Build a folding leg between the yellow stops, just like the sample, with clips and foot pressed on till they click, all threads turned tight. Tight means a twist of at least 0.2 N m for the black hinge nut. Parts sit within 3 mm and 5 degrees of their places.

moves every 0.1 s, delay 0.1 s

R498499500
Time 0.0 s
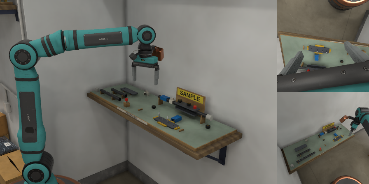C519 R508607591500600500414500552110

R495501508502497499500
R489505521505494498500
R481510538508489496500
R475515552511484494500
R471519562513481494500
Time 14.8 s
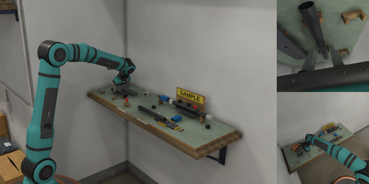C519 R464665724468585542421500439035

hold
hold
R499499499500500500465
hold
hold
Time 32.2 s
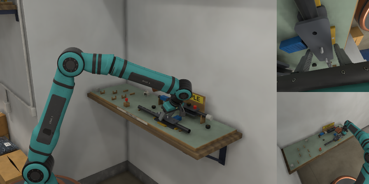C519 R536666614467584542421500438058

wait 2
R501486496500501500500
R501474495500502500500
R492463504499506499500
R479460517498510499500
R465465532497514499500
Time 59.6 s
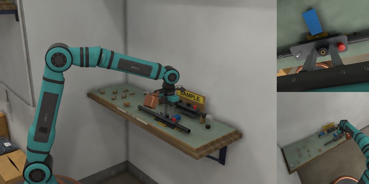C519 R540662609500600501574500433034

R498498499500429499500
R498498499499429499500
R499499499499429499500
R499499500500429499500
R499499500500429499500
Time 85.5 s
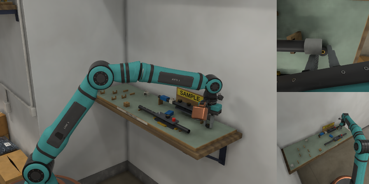C519 R591666595500600500579500439024

R479454509501492492500
R465464514502488487500
R452475520502484485500
R443483524501481486500
R437490527499479489500
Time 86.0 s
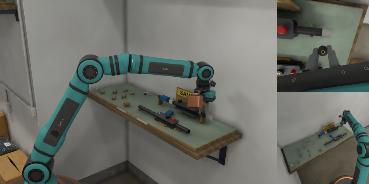C519 R581652600513599503586490449024

R434495528497477492500
R431498529496476496500
R430500529495476499500
R430502529495477504500
R432504529495477507500
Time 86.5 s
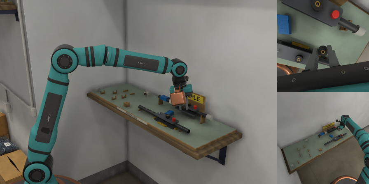C519 R556651611520598504596481479024

R436507527495478511500
R442508524495480513500
R452508519496484513500
R464506515497488511500
R477503509499493508500
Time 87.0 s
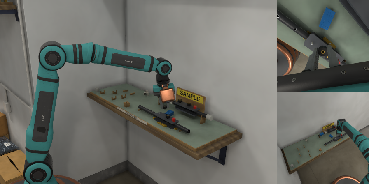C519 R533654621506600501600494506024

R488501504
hold
R498499500500499501500
hold
hold
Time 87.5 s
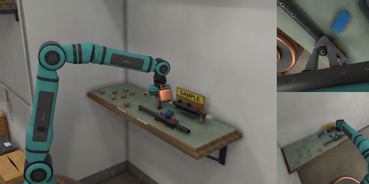C519 R529655623500600500599500511024

R499505500
R499511500
R499515500
R499514500
R499511500
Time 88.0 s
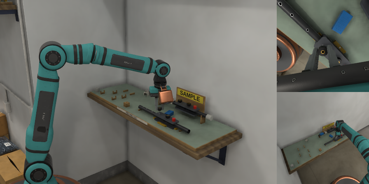C519 R529658623500600500599500511024

R499508500
R499505500
hold
hold
R499500500500522500500
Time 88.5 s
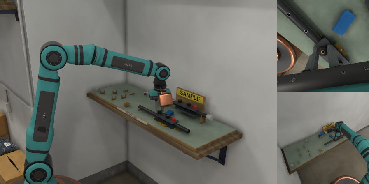C519 R529661623500600500599500511024

R499500500500544500500
R499500500500563500500
R500500500500570500500
R499500499500573500500
R499500499500570500500
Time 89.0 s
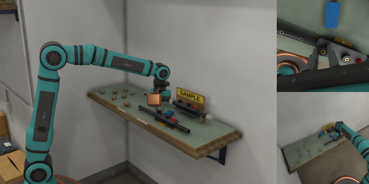C519 R529661623500600500587500450024

R499500499500552500500
hold
R499500500500513500500
hold
hold
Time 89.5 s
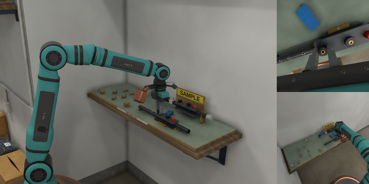C519 R529661623500600500548500412024

hold
R499500500500500500510
hold
hold
hold
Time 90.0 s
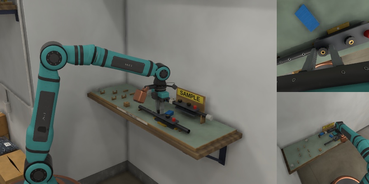C519 R530661623500600500548500412034

R499498499500497500500
R499498499500478500500
R499498499500457500500
R499498500500439500500
R499498500500430500500
R499499500500427499500
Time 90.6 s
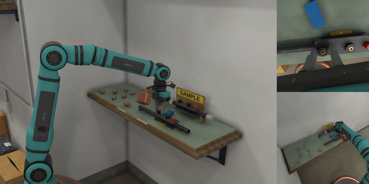C519 R530661623500600500580500441034

R498499500500426499500
R498499500500426499500
R498498500500426499500
R499498500500426499500
R499498499500426499500
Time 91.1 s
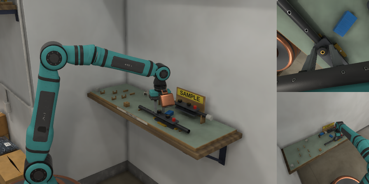C519 R529661623500600500593500535034

R499498499500426499500
R499499499500426500500
R499499500500426500500
R499499500500426500500
R498498500500427499500
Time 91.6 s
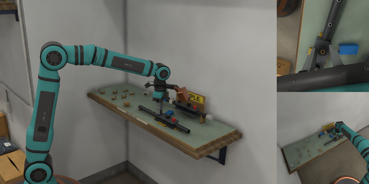C519 R530661623500600500520500598034

R498498499501427499500
R498498499501427499500
R499498499500426500500
R499498500500426500500
R499498500500426500500
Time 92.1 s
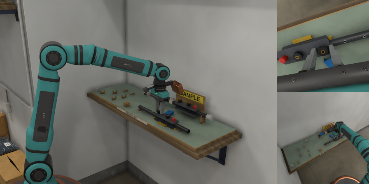C519 R529661623500600500437500577034

R499499500500426500500
R499499499500426500500
R499499500500426500500
R499498500500426500500
R499498500500426500500
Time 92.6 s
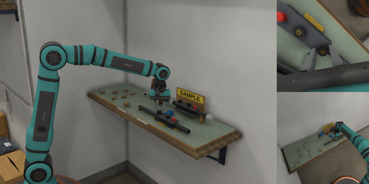C519 R529661623501600500401501488034

R499498500500426500500
R499498499499426500500
R498499499499429500500
R498499499499443500500
R498499500500460500500
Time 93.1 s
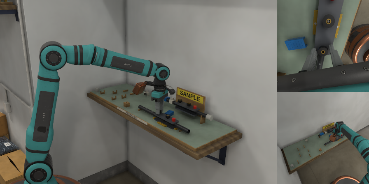C519 R529661623501600500464501407034

R499498500500478500500
hold
hold
R499499500500499500467
hold
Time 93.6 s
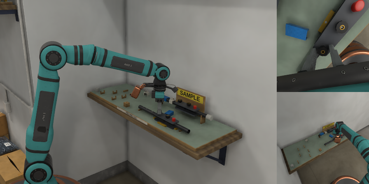C519 R529661623500600501491501400034

hold
hold
R499499500500504500500
R499499500500523500500
R499499500500545500500
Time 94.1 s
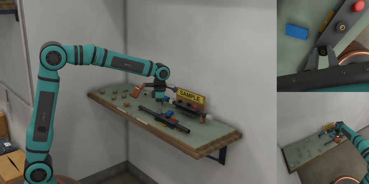C519 R529661623500600501490501400022

R499499500500563500500
R499499500500571500500
R499499500500574500500
R499499500501575500500
R499499500501575500500
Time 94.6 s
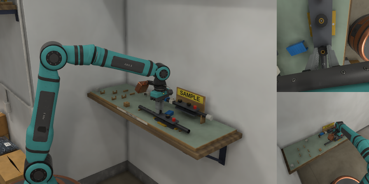C519 R529661623500600500425500434022

R499499500501575500500
R499499500501575500500
R499499500501575500500
R499499500501575499500
R499499500501575499500
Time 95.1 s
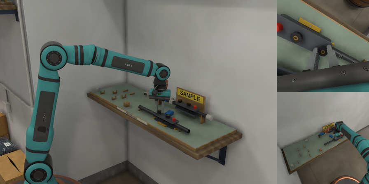C519 R529661623500600500408500539022

R499499500501575500500
R499499500501575500500
R499499500500575500500
R499499500500575500500
R499499500500576500500
